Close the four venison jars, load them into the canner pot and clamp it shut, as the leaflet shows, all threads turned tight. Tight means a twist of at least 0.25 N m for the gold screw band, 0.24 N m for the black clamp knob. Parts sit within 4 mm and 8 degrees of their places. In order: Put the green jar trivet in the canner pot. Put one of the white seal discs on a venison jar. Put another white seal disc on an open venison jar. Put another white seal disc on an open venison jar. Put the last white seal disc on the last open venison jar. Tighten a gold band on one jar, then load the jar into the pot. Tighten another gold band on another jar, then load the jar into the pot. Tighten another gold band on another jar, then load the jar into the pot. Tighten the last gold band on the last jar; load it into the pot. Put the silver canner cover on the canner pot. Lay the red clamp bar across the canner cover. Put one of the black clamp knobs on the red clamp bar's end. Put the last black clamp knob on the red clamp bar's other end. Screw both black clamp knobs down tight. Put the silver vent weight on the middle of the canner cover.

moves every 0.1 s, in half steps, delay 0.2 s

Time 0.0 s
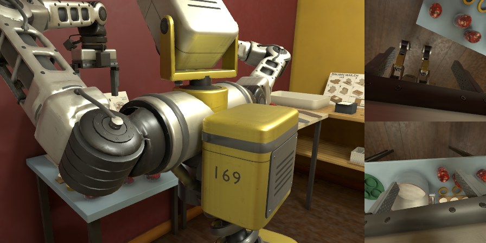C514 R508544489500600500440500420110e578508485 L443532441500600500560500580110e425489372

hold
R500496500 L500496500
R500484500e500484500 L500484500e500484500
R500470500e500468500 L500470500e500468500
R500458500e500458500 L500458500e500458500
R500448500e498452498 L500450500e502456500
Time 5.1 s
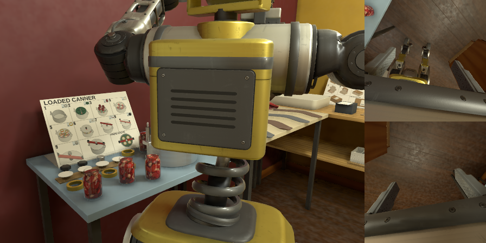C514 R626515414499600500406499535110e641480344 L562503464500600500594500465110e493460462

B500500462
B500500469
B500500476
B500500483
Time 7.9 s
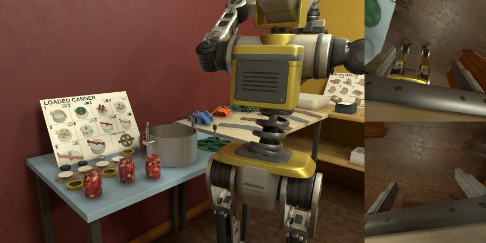C514 R683515483499600500414500551110e687479413 L629503543500600500586500449110e558460552

B500500511
B502500519
B503500527
B504500535
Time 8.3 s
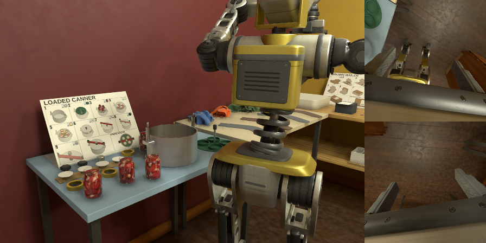C514 R683515485500600500413500549110e688479417 L627503543500600500587500451110e555460552

R500500502 L498500500 B504500542
B505500548
B506500554
L500500502 B506500560
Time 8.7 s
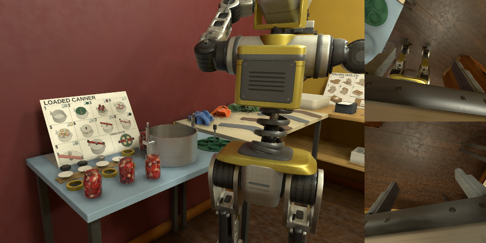C514 R680515500500600500408500539110e694479434 L617503551500600500592500461110e545460552

B506501565
R498500500 B507501570
B507500574
B507500576
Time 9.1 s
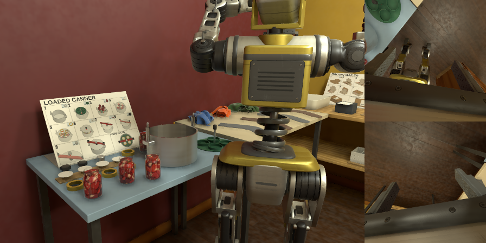C514 R672515523500600500402500520110e698479462 L600503561500600500598500480110e528460548

R500500500 B508501578
B508501580
B508501582
L498500500 B508500582
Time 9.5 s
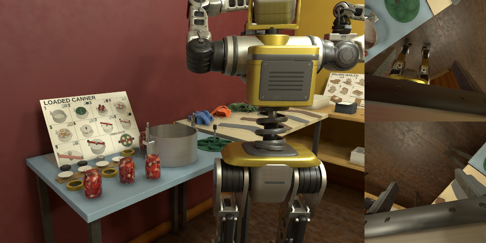C514 R653515552500600500400500493110e695478496 L574503570500600500600500507110e510460538

B508500580
B507501579
B507501577
B507500574
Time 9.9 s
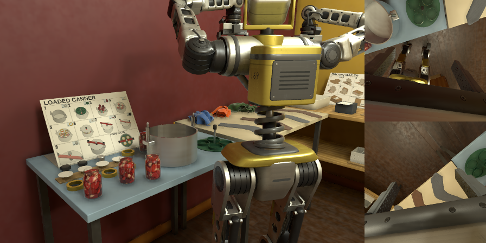C514 R632515571500600500404500472110e684478529 L551503571500600500596500528110e494460524

B507500569
B506501565
B506501560
B505500555
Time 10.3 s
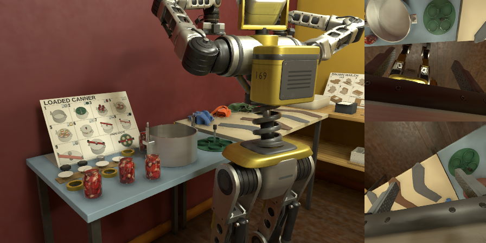C514 R607515585500600500413500451110e667478555 L528503567500600500587500549110e483460509

R502500500 L502500500 B505500549
B504500542
B503500534
B503500527
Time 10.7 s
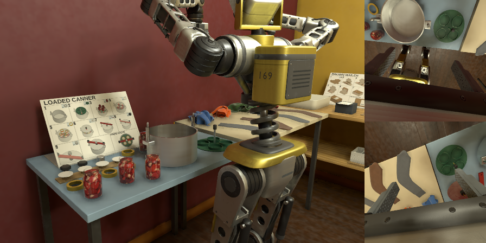C514 R588515591500600500422500437110e653479571 L512503561500600500578500563110e477460497

R502500498 L502498500 B502500520
B501500512
R502500500 L502500500
hold
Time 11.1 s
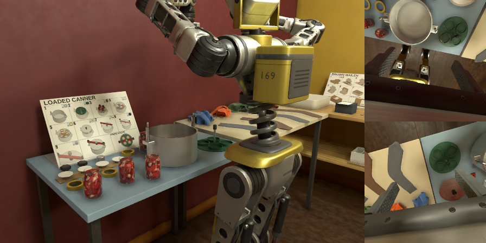C514 R578515593500600500427500432110e646479577 L505503557500600500573500568110e476460492

hold
R500500500
L500500500
hold
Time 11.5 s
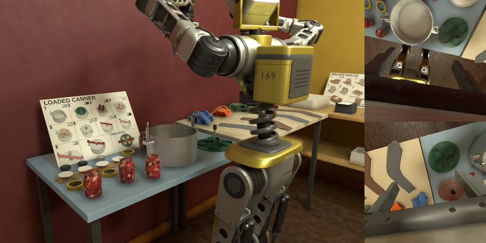C514 R578515593500600500427500431110e646479577 L505503557500600500573500569110e476460492

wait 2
R502504502500504500500
R503510509500514500500
R505518517500526500500e505498495
R508528526500538500500e508496491
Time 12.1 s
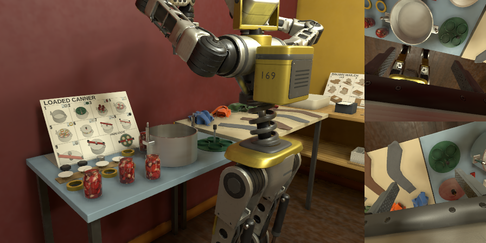C514 R578516594500600500424500435110e646480577 L505503557500600500573500569110e476460492

R513534531500548500500e510500492
R518540534500554500500e510502492
R522544534500554500500e512504490
R522544534500552500500e512502490
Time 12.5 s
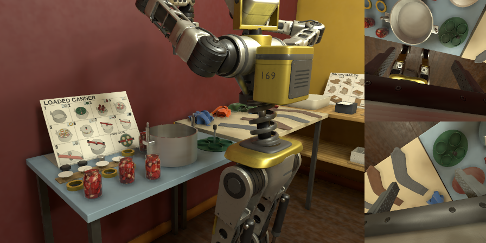C514 R581524600500600499406499465110e648480575 L505503557500600500573500569110e476460492

R523540530502548500500e510502492
R522534522502540498500e509504494
R518526515500530498500e507504495
R508516510500516500500e503500496
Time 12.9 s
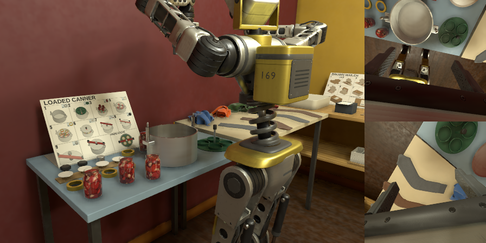C514 R586533607500600500400500501110e650480574 L505503557500600500573500569110e476460492

R503504505e502502498
R502500500e502500498
R500500498500500500500e500500500
hold
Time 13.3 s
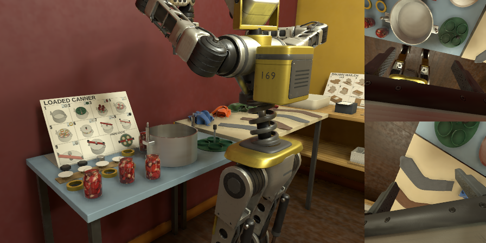C514 R588535608500600500400500508110e651481573 L505503557500600500573500569110e476460492

hold
R500502500
R500504500500502502500
R502508500497504504500
R502514498497504504500e506520501
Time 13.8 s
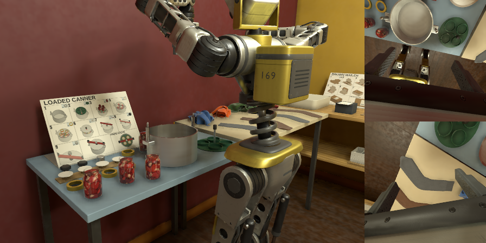C514 R588535608499600500400499509110e651481573 L505503557500600500573500569110e476460492

R498520498495504505500e508528503
R497524495495504507500e508532503
R493528495495504507500e507538505
R487532492492504509500e503542509
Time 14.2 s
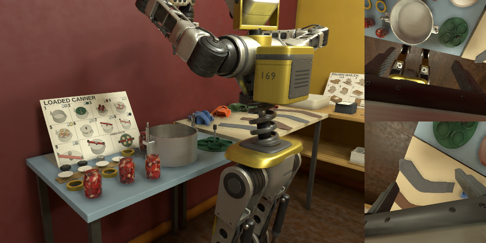C514 R588539608496600497401496512110e653486573 L505503557500600500573500569110e476460492

R480536488490502508500e498544512
R472536487490500508500e495548515
R464536485492498509500e490548521
R456534484493494507500
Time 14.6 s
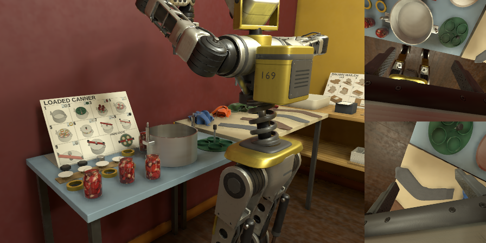C514 R584546606489599491401491514110e653497576 L505503557500600500573500569110e476460492

R449532479493492507500
R443530478495490505500e469536527 Le500500500
R441524477497488504500e462530532
R439518477500484502500e458520533
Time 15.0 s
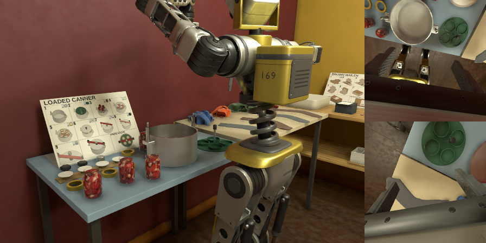C514 R574553601484598484402486511110e647506582 L505503557500600500573500569110e476460492

R441516475500484500500e454512532
R443510478502484498500e450504532
R449506481507484497500e448498529
R456504484509484495500e451492526
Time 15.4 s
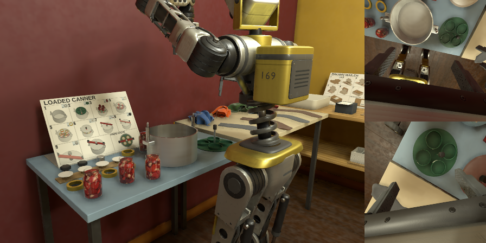C514 R560557596486597482401485499110e636509589 L505503557500600500573500569110e476460492

R462502485509484494500e451484524
R467500490511486494500e454478520
R472496495513488494500e460474517
R480496497511490494500e465478514
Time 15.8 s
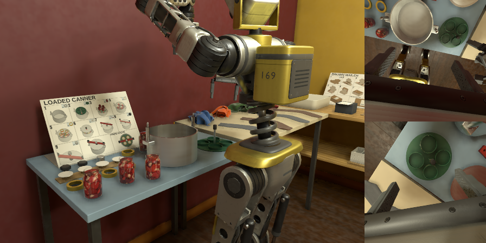C514 R551558593492599488401491486110e626506594 L505503557500600500573500569110e476460492

R486496500511492494500e470480507
R489496502509494494500e477478506
R492496501507494495500e481482505
R494498501507496497500e489486502
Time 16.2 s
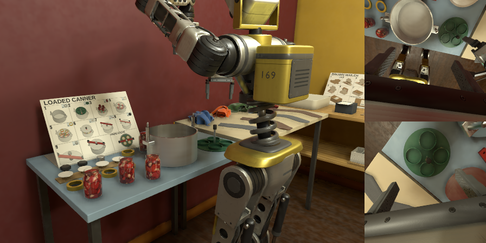C514 R547557592498600496402497478110e619501596 L505503557500600500573500569110e476460492

hold
hold
hold
hold
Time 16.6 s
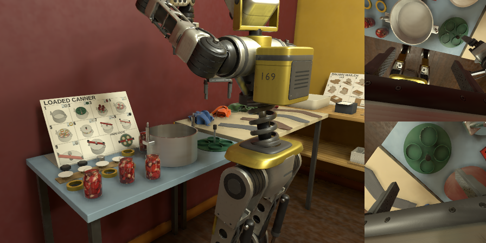C514 R546557593500600500403500476110e618499597 L505503557500600500573500569110e476461492

R498504500500498500500 L496504497
R498512500500496500460 L489506494
R496532499500492500460 L472516485
R494554497500486500460 L454526476
R493578495500480500476 L433536466e447514456
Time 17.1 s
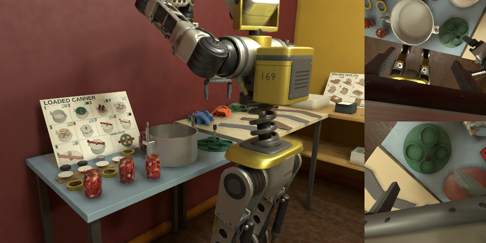C514 R545559593500600500404500474077e617500597 L504504556500600500573500569110e473461490

R493590495500478500500 L416544457e441520445
R492582497500480500500 L411550452e442528439
R494564497500484500500 L407552451e446534438
R498538498500490500500 L407550451e452534437
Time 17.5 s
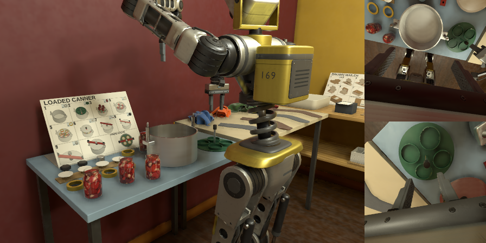C514 R544576592500600500408500460046e613506598 L488513548500600500573500569110e461466479

R498518498 L407552451e458534438
R498506500502498500500 L407552451e466534441
L407550451e470536440
R502500500500500500500 L407550451e476536443
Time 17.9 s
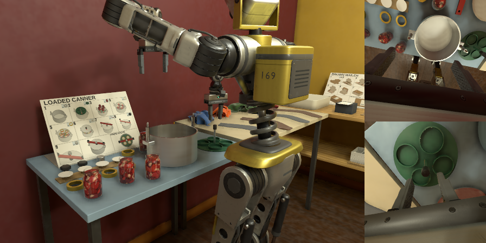C514 R543584591500600500411500454046e612508598 L467525537500600500573500569110e451474465

L409552451e481534446
L409550451e484534451
L407550451e488534455
L407552451e491532462
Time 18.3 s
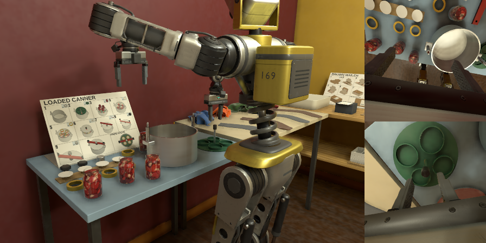C514 R543584591500600500411500454046e612508598 L447536526500600500573500568110e447482453

L407552451e494528466
L409550451
L415546454
L429538463
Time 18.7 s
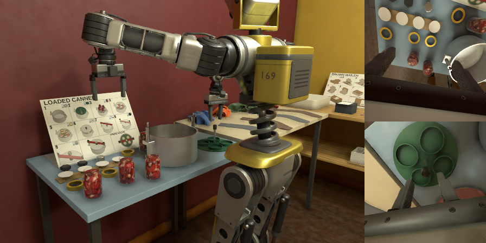C514 R543584591500600500411500454046e612508598 L426547515500600500573500569110e445489445

L444530472
R500500500 L467518482
L485508491
hold
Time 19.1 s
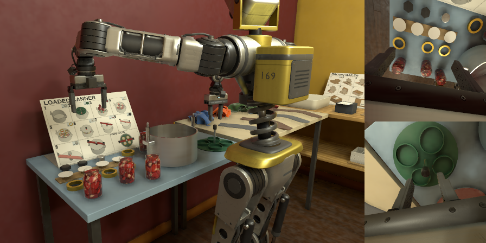C514 R543584591500600500411500454046e612508598 L411555508500600500573500569110e444493444

L498500500
hold
hold
R500506500
R500516500
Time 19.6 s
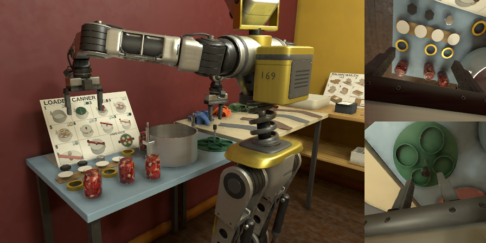C514 R543584591500600500411500454046e612508598 L410556507500600500573500569110e444493444

R500534500
R500550500
R500558500
R500556500
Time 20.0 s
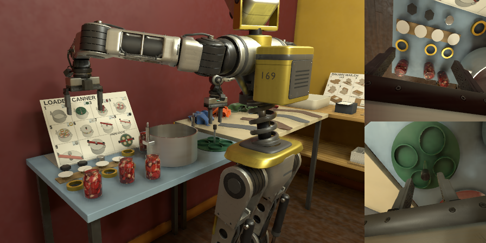C514 R543591591500600500411500454046e611511598 L410556507500600500573500569110e444493444

R500540500
R500520500
R498508500
R500502500
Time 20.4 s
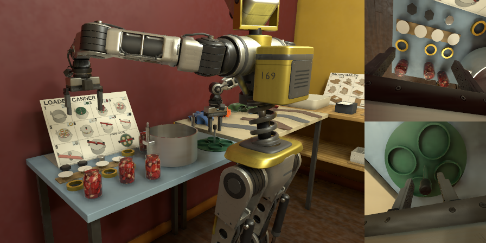C514 R543600591500600500411500454046e608515598 L410556507500600500573500569110e444493444

hold
R500500500500500500460
R500500500500500500460
R500500500500500500463
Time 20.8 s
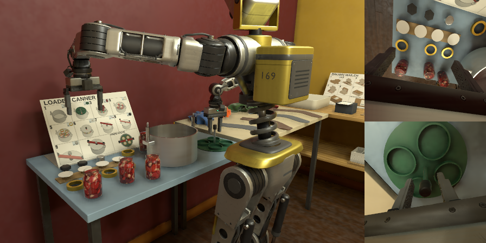C514 R543600591500600500411500454037e608515598 L410556507500600500573500569110e444493444

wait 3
R500498500
R500494500
R500482500
R498468500
R498450500
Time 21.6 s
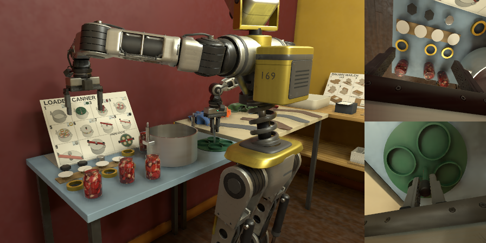C514 R543600591500600500411500454019e609514598 L410556507500600500573500569110e444493444

R500434500
R500420500
R498414500
R500412500
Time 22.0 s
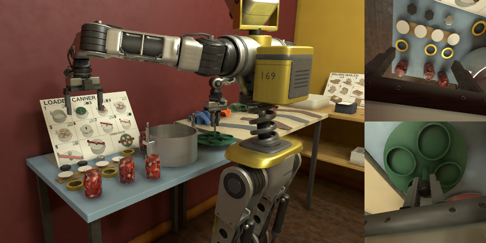C514 R543588591500600500411500454019e612509598 L410556507500600500573500569110e444493444

R500410500e513464498
R498410500e506464499
R498412498e502468498
R495418495e500468498
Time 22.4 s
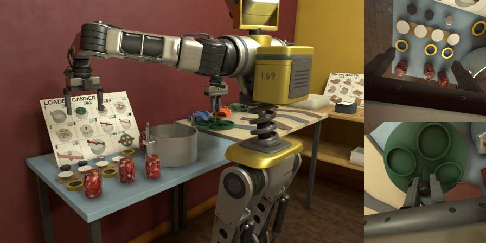C514 R543568591500600500411500454019e614502598 L410556507500600500573500569110e444493444

R488426490 Le502502498
R475438479
R464452471
R454474459
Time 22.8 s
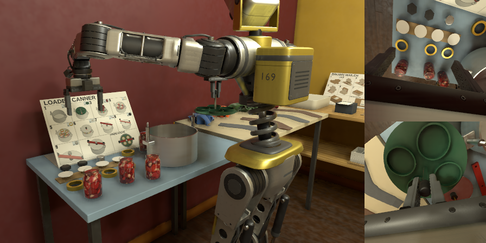C514 R541551590500600500411500454019e612495598 L410556507500600500573500569110e444492444

R442484451
R436492446
R433496443 L500500500
R433498441
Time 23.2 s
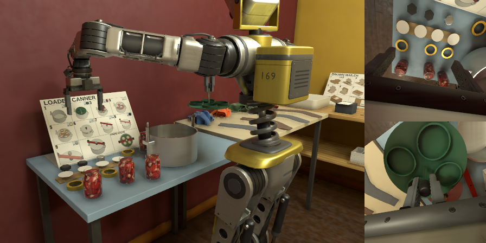C514 R530546580501600500411501454019e597493598 L410556507500600500573500569110e444493444

R433498441
R433498441
R433498441
R433496443
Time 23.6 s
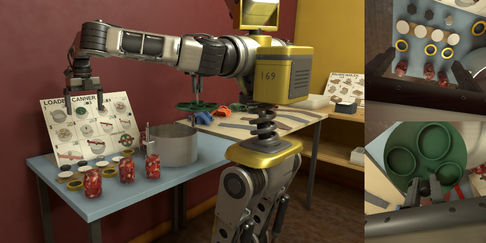C514 R513546566501600500411501454019e579492595 L410556507500600500573500569110e444493444

R435498444
R438502446e431494463
R444510451e438496463
R454522459
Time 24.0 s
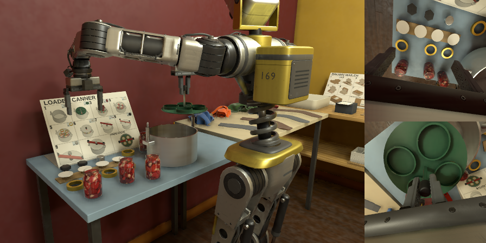C514 R500547555501600500411501454019e562491588 L410556507500600500573500569110e444493444

R467536470
R479546482
R487548492
R497540495500498500500
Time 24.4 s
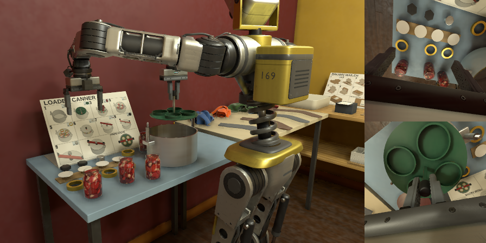C514 R491554547501600500411501454019e553495583 L410556507500600500573500569110e444492444

R500528498
R502516500
R500506500
hold
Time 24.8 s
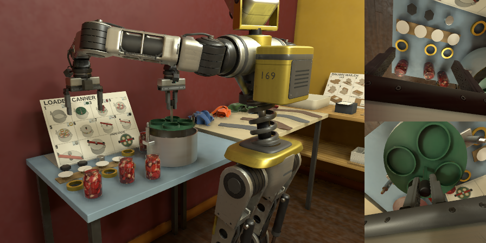C514 R490562546500600500412500453019e552499582 L410556507500600500573500569110e444492444

hold
hold
R502498500
R502502500
R500512500
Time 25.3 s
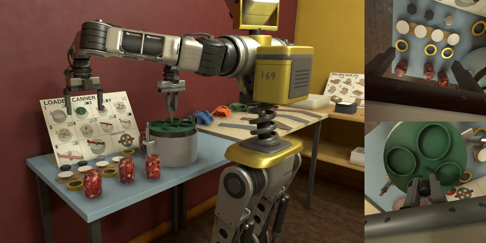C514 R490563546500600500412500453019e552499582 L410556507500600500573500569110e444492444

R500520498
R502528498
R500536500
R500554500
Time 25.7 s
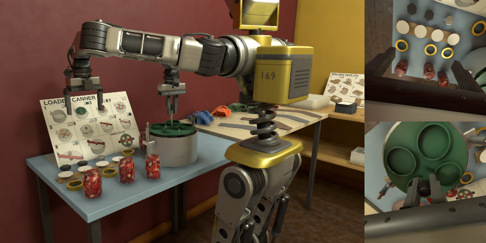C514 R490568546500600500412500453019e552501582 L410556507500600500573500569110e444492444

R500568500
R500578498
R500580500
R502574500
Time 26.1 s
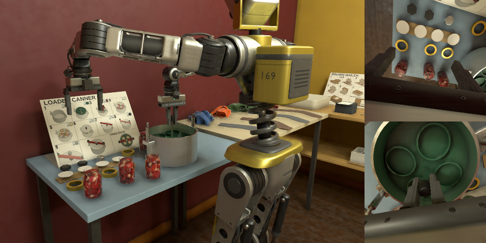C514 R490583546500600500412500453019e550510581 L410556507500600500573500569110e444492444

R502564500
R500546498
R500526500
R500510500
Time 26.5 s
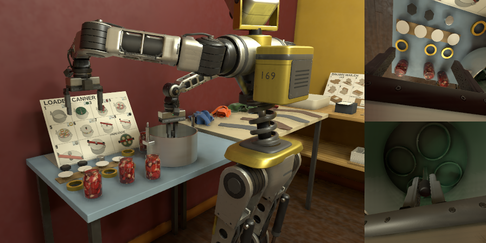C514 R491598546500600500412500453019e550518579 L410556507500600500573500569110e444492444

R500504500
hold
hold
R502506500500502500522
hold
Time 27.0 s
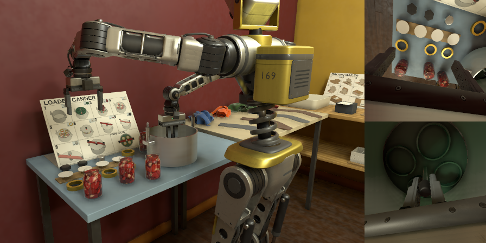C514 R490599546500600500412500453019e549519578 L410556507500600500573500569110e444492444

hold
R500500500
R500496500 L500502500
R500492500 L500506500500498500500
